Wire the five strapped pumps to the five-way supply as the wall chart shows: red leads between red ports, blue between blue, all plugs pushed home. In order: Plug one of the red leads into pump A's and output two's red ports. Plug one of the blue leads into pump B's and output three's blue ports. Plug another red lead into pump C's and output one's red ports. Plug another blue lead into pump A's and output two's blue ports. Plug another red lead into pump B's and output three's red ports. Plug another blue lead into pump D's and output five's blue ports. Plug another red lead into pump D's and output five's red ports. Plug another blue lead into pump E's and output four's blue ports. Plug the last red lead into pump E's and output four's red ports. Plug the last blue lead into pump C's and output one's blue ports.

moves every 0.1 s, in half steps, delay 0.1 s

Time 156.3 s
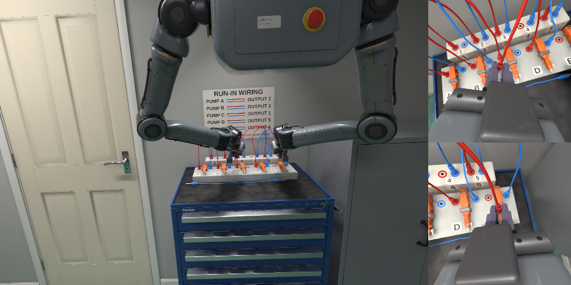C514 R582585518520567571598481491013e623532415 L527583520517564575590521462013e447525432

R484514541521514518500 L571500580502500472500e563508538
R499524540509506509500 L554504593501502486500
R507530535 L542508592
R506528529500500500500 L533510581
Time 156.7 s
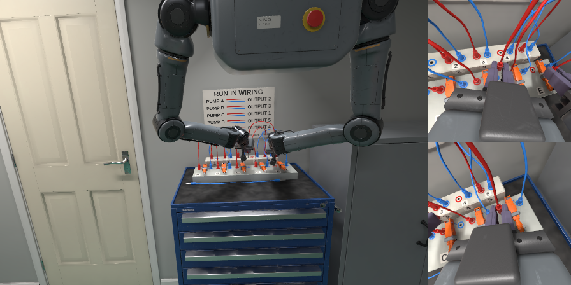C514 R578587527520558579597499476013e615534417 L544582537531557577593500463013e460528439

R504522524 L526510567498500502500
R503516514 L516506544
L509502517
hold
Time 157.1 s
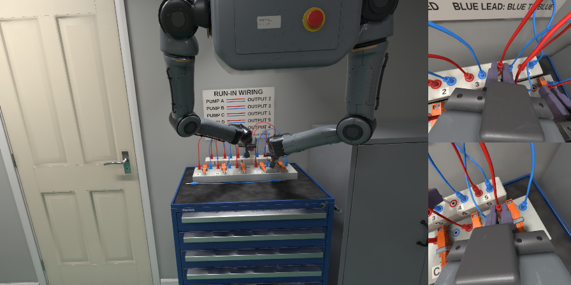C514 R579592533520558579597499476013e612534421 L550583551531557576593500463013e472525448

L498500500
hold
hold
hold
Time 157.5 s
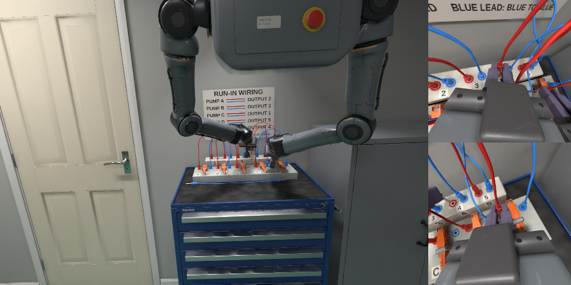C514 R579593533520558579597500476013e613534421 L550584552530557576593500463013e472525449

hold
hold
hold
R500504502502500502500 L502506498
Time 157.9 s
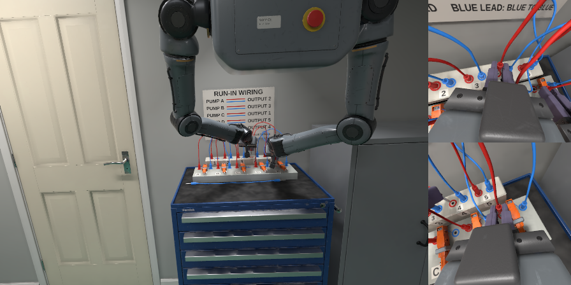C514 R579593533520558579597499476013e613534421 L550584552530557576593500463013e472525449

R500510504 L502512498500502502500
R502516502 L502516498
R500518502 L500518500
R500512500 L500512500
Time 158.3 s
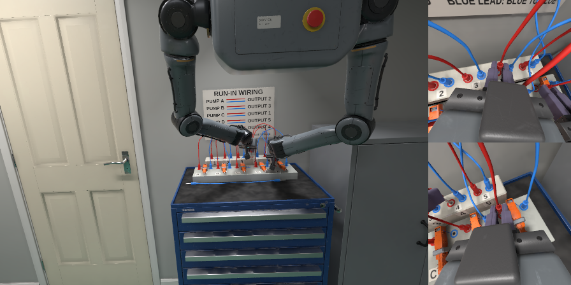C514 R579595533519558579597501476013e612534421 L550586552531558576593501462013e473525449

R500504500 L500506498500500500500
hold
hold
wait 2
R500512498498500500500 L500512498
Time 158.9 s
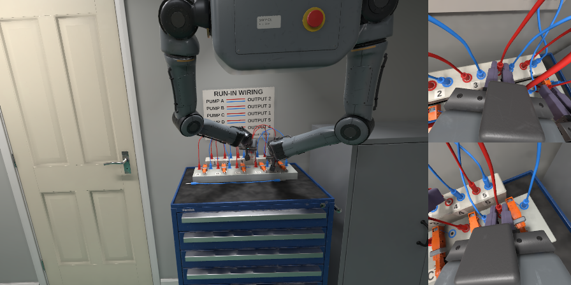C514 R579596533519558579597501476013e611534421 L550588552530557576593501462013e474525449

R498526498 L498526496498500500500
R498532496498500502500 L498532496
R498536496 L498538496496500502500
R499538494494500501500 L499538492494500503500
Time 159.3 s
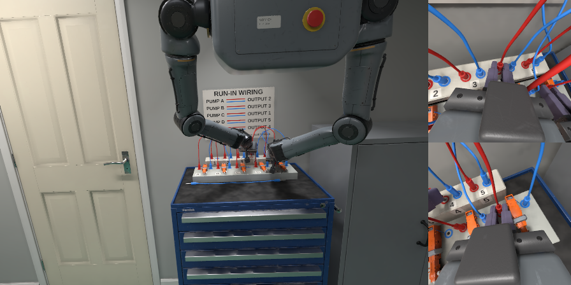C514 R579600533519558579597501476013e610534422 L550591552531557576593500462013e476526449

R499532492 L497534492
R499526492492498501500 L497526490
R499524492492498501500 L497524490
R499514494496498502500 L497516494496500502500
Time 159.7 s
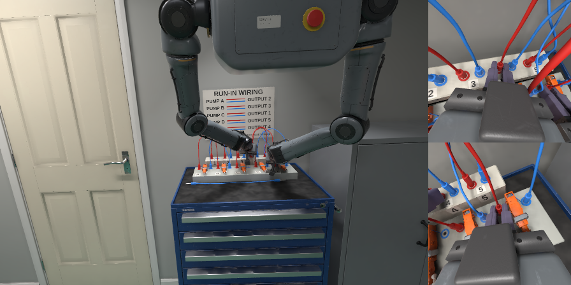C514 R579602533520557579597501476013e608533422 L550593552530557577593501463013e478525448

R500506498498498500500 L498506496498502502500e495498508
R500504498498500500500 L498504496e495496508
Le500496504
hold
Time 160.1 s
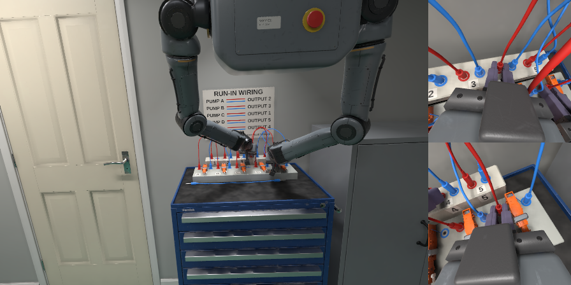C514 R579602533519557580597501476013e609534422 L550593552531557576593501462013e477526449

hold
R500500498500500500500
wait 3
R500500498500500500515 L498504498498500500515
R500500498500500500508 L498504498498500500508
hold
hold
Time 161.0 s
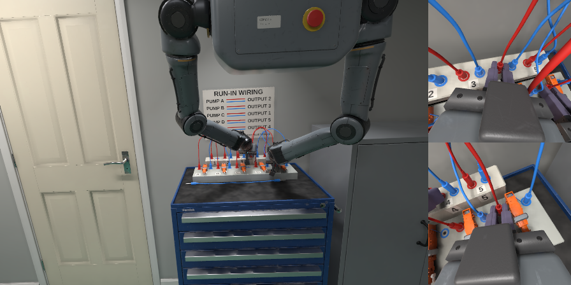C514 R579602533519557580597501476013e609534422 L550593552531557576592501462013e477525449

hold
hold
L498502498
R499494492498500500500 L492498477
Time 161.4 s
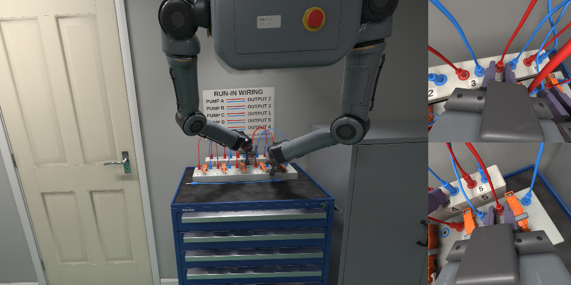C514 R579602533519557580597501476021e609534422 L550594551531557576592500462021e477525449

R496486482 L480496450
R492480471 L470494427
R493472469 L467490417
R491470467498498496500 L463490415502500504500
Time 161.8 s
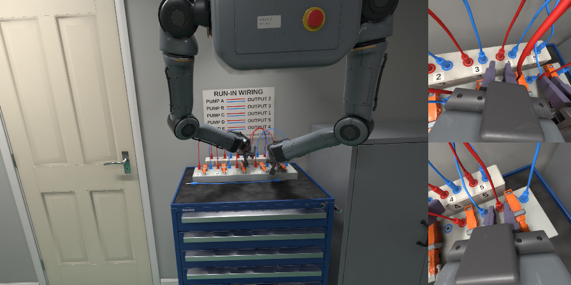C514 R578599529519558579597500476021e610534419 L546593541531558576592500462021e468528442

R491472469495494492500 L459492416501500510500e438502452
R492480471486486479500 L452496430500502524500e448496471
R494488477477476464500 L446502449498504542500e465492491
R496494482472468457500 L441506465495506554500e477490508
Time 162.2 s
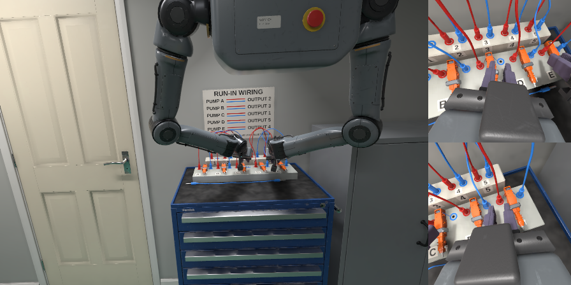C514 R576593522520561577598491482021e614534415 L537591523526561575592510461021e455528432

R496500482470464455500 L436506474493508558500e484488521
R496502482470460457500 L432508478489510559500e487486529
R496504480469458459500 L426510478485510561500e489482535
R496506478467458461500 L426508478479510558500e487480539
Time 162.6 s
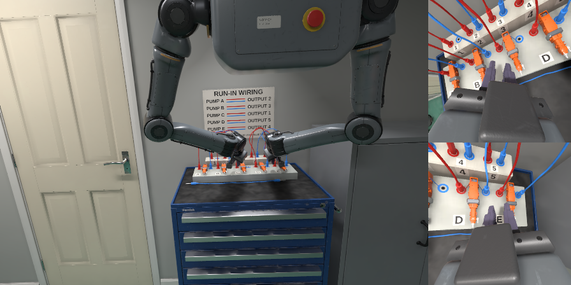C514 R575593518521570568590458515021e618533420 L522593516502571571577544454021e450526435

R496506478467458465500 L422508479475512556500
R496506478465460467500 L419510481473514554500
R500508476463462465500 L419510481469514552500
R498510476463464465500 L415510481468514549500
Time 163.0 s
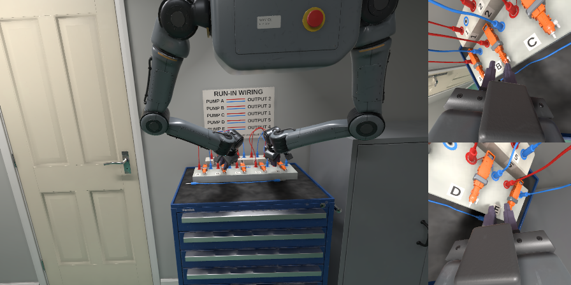C514 R574594512523580556564445553021e623530427 L505595510477578558549561438021e446521442

R498512474461466463500 L413510482464516545500
R498512472459468460500 L411510480460518541500
R500512474459472458500 L409510480459518537500
R500514474462476457500 L415514483459516531500
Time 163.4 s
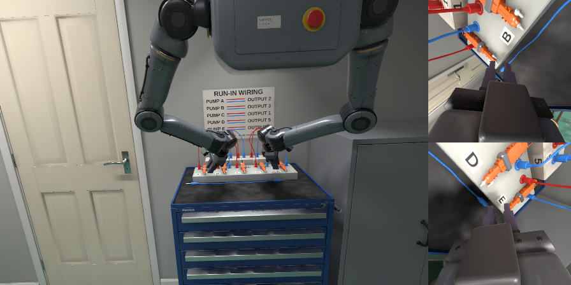C514 R574596506535586538529451582021e623527438 L486597506456580541519553417021e441519442

R498516476463480459500 L423516485464514525500
R500520482473488470500 L445520487473510516500
R499524490485494483500 L468524493485506509500
R503518494495496492500 L490518497494504503500
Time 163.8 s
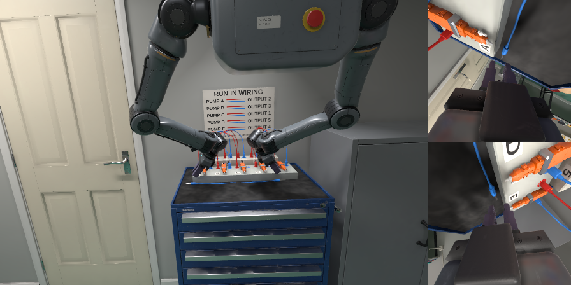C514 R574600501555580523504470595021e614525447 L470601502444579525501530405021e439520435

R500508498 L498506500
hold
hold
hold
